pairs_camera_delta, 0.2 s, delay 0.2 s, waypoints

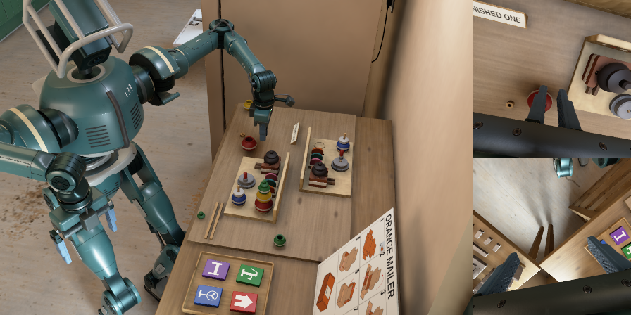R -326 186 1067, 2 76 65, 68 -49 55, 110. L 91 -77 1618, 3 76 65, -22 64 -74, 18. Base. Camera 1088, -2 -76 -65

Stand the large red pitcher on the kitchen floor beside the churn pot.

R: position x=+0 y=+0 z=+0 rotation rx=-0.1 ry=+0.0 rz=+0.0 | L: position x=-48 y=-5 z=+28 rotation rx=+0.2 ry=-0.1 rz=+0.2 | base forward=+0 left=+0 turn_left=+0.0
